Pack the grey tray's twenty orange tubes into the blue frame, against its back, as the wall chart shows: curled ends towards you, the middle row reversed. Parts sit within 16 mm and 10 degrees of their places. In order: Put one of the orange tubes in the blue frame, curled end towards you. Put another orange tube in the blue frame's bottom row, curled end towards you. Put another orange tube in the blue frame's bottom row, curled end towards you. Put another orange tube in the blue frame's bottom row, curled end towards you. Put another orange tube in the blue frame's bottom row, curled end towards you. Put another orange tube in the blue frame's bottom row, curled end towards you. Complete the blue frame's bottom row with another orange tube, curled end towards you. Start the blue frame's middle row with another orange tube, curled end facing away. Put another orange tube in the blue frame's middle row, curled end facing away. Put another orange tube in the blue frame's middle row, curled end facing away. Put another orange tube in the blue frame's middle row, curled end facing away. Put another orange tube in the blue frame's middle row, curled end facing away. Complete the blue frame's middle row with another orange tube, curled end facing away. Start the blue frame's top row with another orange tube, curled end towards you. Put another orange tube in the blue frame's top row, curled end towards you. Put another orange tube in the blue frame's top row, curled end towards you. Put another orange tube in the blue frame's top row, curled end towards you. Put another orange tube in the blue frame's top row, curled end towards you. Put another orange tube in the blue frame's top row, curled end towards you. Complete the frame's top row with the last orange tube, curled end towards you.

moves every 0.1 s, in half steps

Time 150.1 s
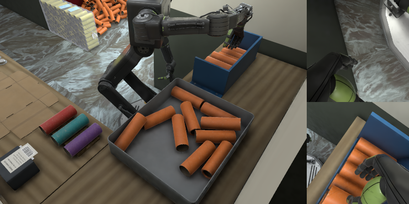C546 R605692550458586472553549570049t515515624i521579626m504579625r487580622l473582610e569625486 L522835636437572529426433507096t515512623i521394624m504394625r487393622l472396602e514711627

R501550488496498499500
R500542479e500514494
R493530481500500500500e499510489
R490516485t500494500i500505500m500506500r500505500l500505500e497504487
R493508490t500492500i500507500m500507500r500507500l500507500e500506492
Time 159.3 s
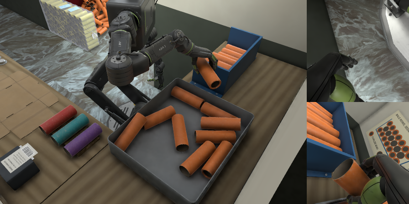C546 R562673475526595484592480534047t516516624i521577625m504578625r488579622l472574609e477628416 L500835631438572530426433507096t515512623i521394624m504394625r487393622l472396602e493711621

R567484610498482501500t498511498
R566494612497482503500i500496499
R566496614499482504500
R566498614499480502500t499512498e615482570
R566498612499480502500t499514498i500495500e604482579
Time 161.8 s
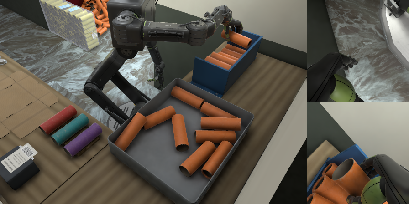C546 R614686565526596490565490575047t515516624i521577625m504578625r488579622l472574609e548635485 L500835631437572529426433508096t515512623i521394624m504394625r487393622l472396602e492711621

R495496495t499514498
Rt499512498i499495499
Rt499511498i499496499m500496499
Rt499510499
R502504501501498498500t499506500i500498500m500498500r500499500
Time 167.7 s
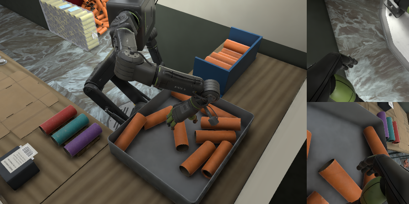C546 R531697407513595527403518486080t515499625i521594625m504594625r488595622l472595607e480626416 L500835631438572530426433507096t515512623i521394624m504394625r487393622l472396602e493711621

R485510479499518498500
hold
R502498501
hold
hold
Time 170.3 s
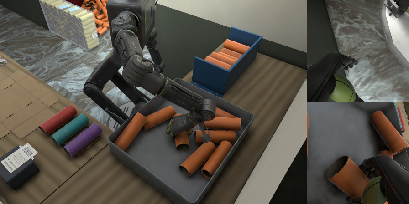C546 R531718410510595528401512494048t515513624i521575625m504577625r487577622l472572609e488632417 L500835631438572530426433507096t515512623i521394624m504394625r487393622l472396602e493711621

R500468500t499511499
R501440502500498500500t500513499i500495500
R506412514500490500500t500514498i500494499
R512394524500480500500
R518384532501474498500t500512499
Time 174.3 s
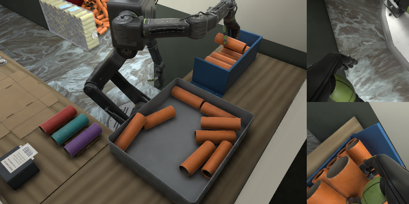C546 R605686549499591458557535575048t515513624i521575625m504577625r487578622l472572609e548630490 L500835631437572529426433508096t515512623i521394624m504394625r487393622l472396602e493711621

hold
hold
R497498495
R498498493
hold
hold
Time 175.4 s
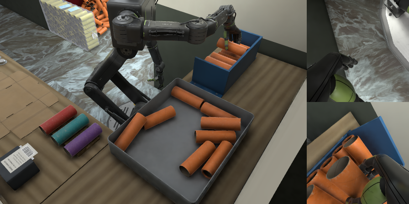C546 R610695549508591460561527574052t515511624i521576625m504579626r487579622l472573609e548635488 L501835631437572529426433508096t515512623i521394624m504394625r487393622l472396602e493711621

R513558489503502490500e498542493 Le500500500
R506548485
R500536485
R497524487t500495500i499508500m500506500r500507500l500508500e496526493
R496510491t500494500i499511500m500507500l501512500
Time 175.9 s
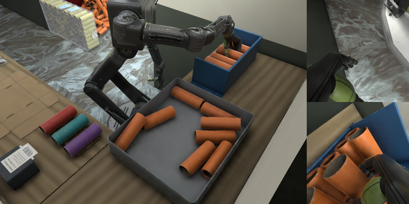C546 R612704546510592462562524574057t515508624i521579625m504582625r487583622l472579609e547644487 L500835631437572529426433508096t515512623i521394624m504394625r487393622l472396602e493711620

R496510491t500496500i500513500r500506500
R498510493i500510500
Ri501507500
Rl500501500
hold
R497498497i501500500l500501500
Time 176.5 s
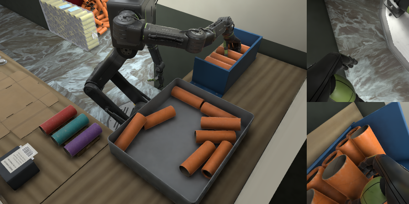C546 R612706546510592461562524574066t515506624i521590625m504586625r487587622l473587609e547645486 L500835631437572529426433508096t515512623i521394624m504394625r487393622l472396602e494711620

R493490490l499502500
R488476484i501499500
R486462484t499500500i500498500
R487448488500502500500t499496500i499500500m500503500r500503500l500502500
R486426482502510501500t499494500
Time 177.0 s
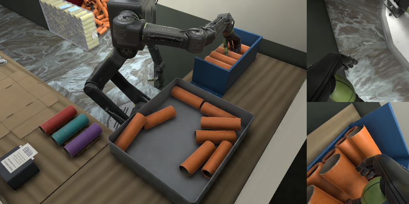C546 R609699543510592461563525574065t515508625i521588625m504586625r487587622l472590609e547641481 L500835631437572529426433508096t515512623i521394624m504394625r487393622l472396602e494711620

R487406473504518501500i500501500m500503500l500502499e499446473 L498498499
R484398454508530502500t500498500
R479404436512542503500t501501500
R472430413514556502500
R468462398517566499500
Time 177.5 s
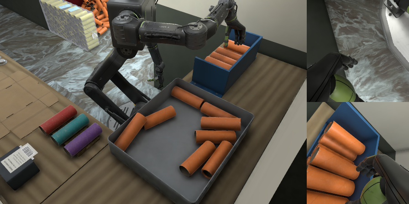C546 R604675529497595468584520551071t515503625i521589625m504589625r487590622l473588609e543629468 L500835631437572529426433508096t515512623i521394624m504394625r487393622l472396602e493711620

R467484389518570497500e457492409
R465494388518570495500
R462498390517570492500
R462498390515572490500
R462500390512572487500
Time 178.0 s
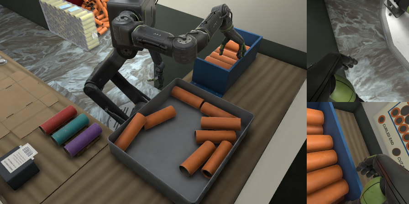C546 R595673499490599490599509490071t515504625i521589625m504589625r487590622l473588609e530630444 L500835631437572529426433508096t515512623i521394624m504394625r487393622l472396602e493711621

R462500392510572486500
R460500391508574486500e444504447
R461502394507572483500e446504454
R461508394503574482500e449512459
R461516394501574482500e453516466
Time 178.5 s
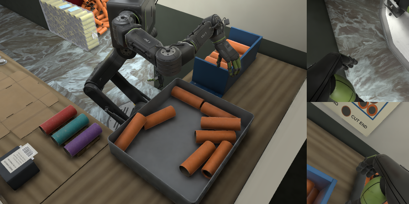C546 R585674470504600501570498429071t515504625i521589625m504589625r487590622l473588609e515632430 L500835631437572530426433508096t515512623i521394624m504394625r487393622l472396602e493711621

R461526396499574483500e459518474
R461536396497574482500e466522480
R462544398494574484500e473526486
R464550400492574485500e480530490
R469550410489568487500e490528497
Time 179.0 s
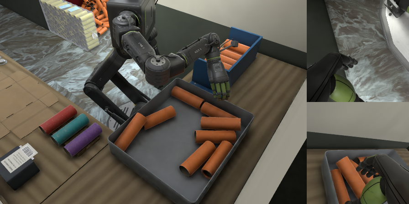C546 R576684441518598490507488401071t515504625i521589625m504589625r487590622l473588609e505639424 L500835631438572529426433508096t515512623i521394624m504394625r487393622l472396602e493711621

R473548420489560489500e492524498
R479536440490546493500
R486522463493530496500
R492510483497514497500
hold
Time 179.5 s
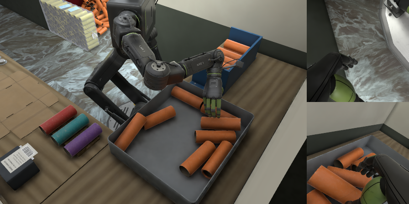C546 R571693426518595476469482407071t515504625i521589625m504589625r487590622l473588609e504643424 L500835631437572530426433508096t515512623i521394624m504394625r487393622l472396602e493711621

R498498499
hold
hold
hold
R501498504
hold
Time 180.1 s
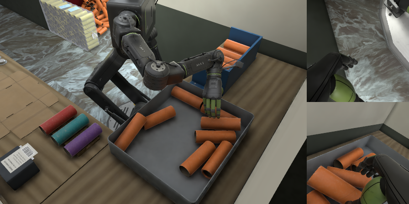C546 R571693426518595476469482406071t515504625i521589625m504589625r487590622l473588609e504643424 L500835631437572530426433507096t515512623i521394624m504394625r487393622l472396602e493711621

R501498504
hold
hold
hold
R497518495506500500500
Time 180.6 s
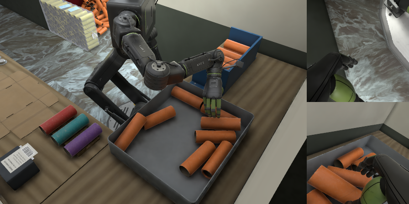C546 R571693426518595476470483406071t515504625i521589625m504589625r487590622l473588609e505643424 L500835631437572530426433508096t515512623i521394624m504394625r487393622l472396602e493711621

R495540488511500499500
R498556485507500498500
R505564489503500497500
R508556494
R507540496t500505500i500493500m500494500r500495500l499497500
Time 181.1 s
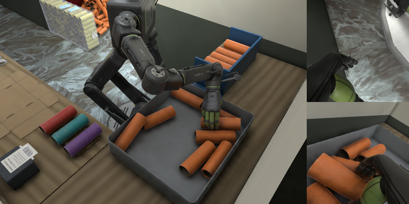C546 R572709423520596481469488406070t515504625i521589625m504589625r487589622l473588609e503649424 L500835631437572530426433507096t515512623i521394624m504394625r487393622l472396602e493711621

R505528495500500500500t500511500i500487500m500488500r500489500l499491500
R503520497t500511500m500488500r500489500
R501514498t500509500i500495500m500495500r500495500
Rt500503500r500495500l500498499e504496501
R500502500t500513498i500493499m500498499r500498499
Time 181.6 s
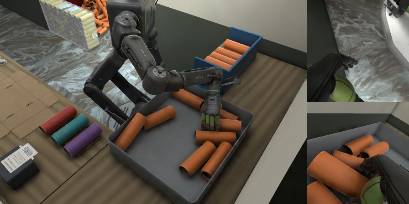C546 R572713423520596481469488406053t516511625i521580625m504580626r487579622l472578609e504651425 L500835631437572530426433508096t515512623i521394624m504394625r487393622l472396602e493711621

Rt500522496i499487498m500495498r500497499
Rt501526495i499486498m501494498r500497499l500499500
Rt501527495i500484498m501492499l500497500
R499496502m501491499l500496500
R499474502l500497500
R498446506500498500500t500526495l500499500
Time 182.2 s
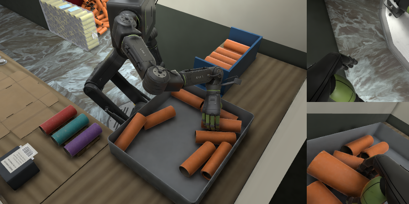C546 R573711423519596481469488406050t516513624i521578625m504578625r487579621l472575609e504650425 L500835631437572530426433508096t515512623i521394624m504394625r487393622l472396602e493711621

R500418515500494500500
R504396522500488500500t500524496i499486498m500493499r501497500
R508382531502480501500t499523496i499487498m500494499e496448491
R511380541501476502500t499522496
R520388555501466502500
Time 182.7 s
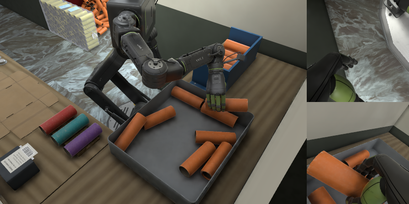C546 R574684429521596484482488402050t516513624i521578625m504578625r488579621l472576609e503639423 L500835631437572530426433507096t515512623i521394624m504394625r487393622l472396602e493711621

R527404574501454502500t499521497i500488498
R534434593499440504500r500498500
R543460607499430504500e525478513
R543482614499428504500e527484516
R544494616499426504500t500523496i500488498e529492516
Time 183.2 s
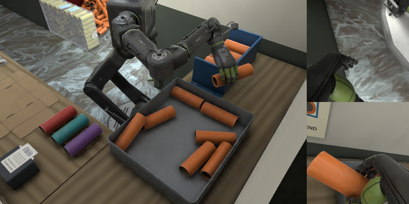C546 R584668455523597497539488408050t515512624i521578625m504578625r488579622l472576609e509632426 L500835631437572529426433508096t515512623i521394624m504394625r487393622l472396602e493711621

R546498619499424504500e533498522
R546498619499424504500e533500522
R546498617499426502500e536502527
R546498619499424502500e539502530
R546500619498424501500e540502534
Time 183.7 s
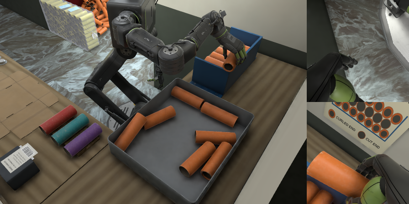C546 R596668488516598510590490457050t515512624i521578625m504578625r488579622l472576609e519631433 L500835631437572530426433507096t515512623i521394624m504394625r487393622l472396602e493711621

R548498619498424501500e546502542
R548498619498424501500e552504552
R546498619498426499500e554506561
R546500619496426499500e555508571
R546500619497424497500e557510585
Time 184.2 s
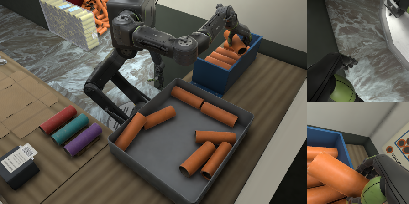C546 R608668522505599513596492527050t515512624i521578625m504578625r488579622l472576609e534632449 L500835631437572529426433508096t515512623i521394624m504394625r487393622l472396602e493711621

R544498616499428498500
R543502612499430498500
R536524595499440498500
R526548570501456498500
R513556535501476498500
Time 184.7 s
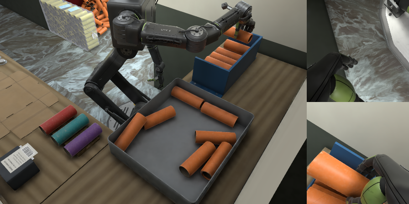C546 R619673549498599512564492577050t515512624i521578625m504578625r488579622l472576609e546638478 L500835631437572529426433508096t515512623i521394624m504394625r487393622l472396602e493711621

R502546509
R499526498
hold
hold
R498498499
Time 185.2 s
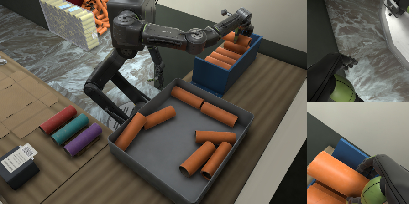C546 R619680551499599512561491579050t515512624i521578625m504578625r488579622l472576609e546642480 L500835631437572529426433508096t515512623i521394624m504394625r487393622l472396602e493711621

hold
hold
R497498495
R495498495l501500500
hold
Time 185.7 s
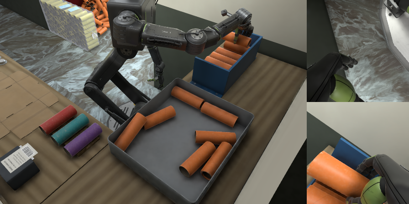C546 R619680550499599512561491579050t515512624i521578625m504578625r488579622l473576609e546642479 L500835631437572529426433508096t515512623i521394624m504394625r487393622l472396602e493711621

hold
R505514504t500520497i499489498
R512532508t500509499i500495499m500497499r500499500
R515546506t500499500i500501500m500501500r500501500l500501500e505514528
R516548500502500501500e502506523
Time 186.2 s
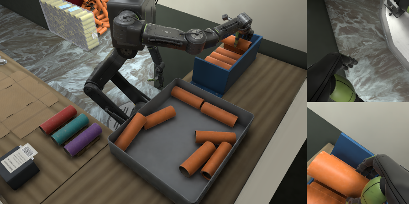C546 R622688551498599512561492579053t515510624i521579625m504579625r487579622l473577609e547644484 L500835631437572529426433508096t515512623i521394624m504394625r487393622l472396602e493711621

R512546493e503506518
R508542492e499508512
R503532490t500506500i500498500m500499500r500494500l499499500
R498522491r500495500
R498512493t500501500i500499500r500499500l500499500
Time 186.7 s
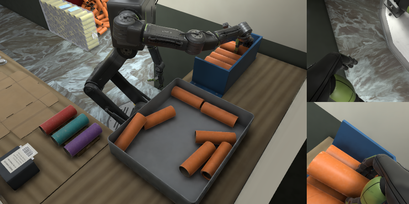C546 R624697550498599513561491579053t516511624i521579625m504579625r487578622l472576609e547647486 L500835631437572529426433508096t515512623i521394624m504394625r487393622l472396602e493711621

Rt499498500i500501500m500502500r500503500l501502500
R499502496t499496500i500504500m500504500r500505500l501504500
Rt499494500i500506500m500506500r500507500l500506500
Ri500505500
Rt499494500i500505500m500505501
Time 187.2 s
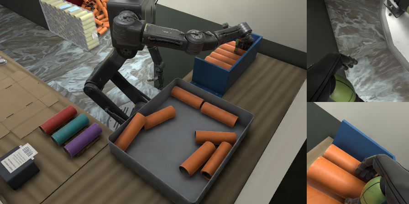C546 R624697550499599513561491578058t516509625i521582625m504582625r487584622l473582609e547647486 L500835631437572529426433508096t515512623i521394624m504394625r487393622l472396602e493711621

Rt499494500i500504500m500505501r500503500
Rt498493499i500504500m500505501r500503500
R499494498t498493499i500505500m499506501r500503500
R499472498t498492499r500503500
R491450489498504501500t498490499i500508500m499510500r500505500l500508499
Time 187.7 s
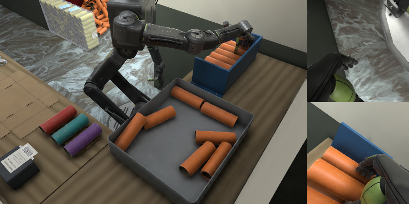C546 R624693550498599512562491578071t515502624i522587625m504588626r487587622l473583609e547645486 L500835631437572529426433508096t515512623i521394624m504394625r487393622l472396602e493711621

R469436469496510505500t499495500i500503500m500504500r500503500l500509499
R445436445496516507500t500503500m501501499e482450401
R427442428495520511500l500502500
R417450419494524513500t501505501m500498500
R413456417496526515500
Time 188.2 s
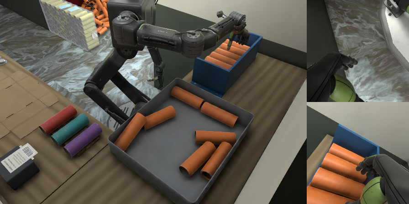C546 R607679532492599509575500566072t515503624i522590625m504590625r487590622l473591608e541633461 L500835631437572529426433508096t515512623i521394624m504394625r487393622l472396602e493711621

R412464415496524515500i499499500e446458410
R412470413495524517500t500501500e437462414
R411478411495526517500e433470421
R409488408497526518500
R409494408498526516500
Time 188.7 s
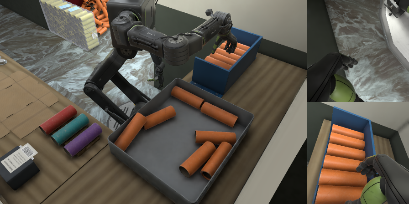C546 R583673508480598509588514545070t515504625i521589625m504589625r487590622l473591609e523625437 L500835631437572530426433508096t515512623i521394624m504394625r487393622l472396602e493711621

R409498408498526516500
R409500408499526518500
R411500409501524519500e401500445
R411500409501524517500
R411500409501524517500
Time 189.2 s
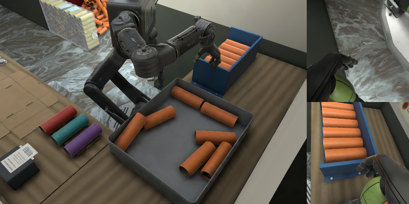C546 R558673483469594515593527523070t515504625i521589625m504589625r487590622l473591609e496625420 L500835631437572530426433508096t515512623i521394624m504394625r487393622l472396602e493711621

R411500409501524517500
R411498409504524516500
R410500406504526516500
R410504406506524516500
R409506408506524516500
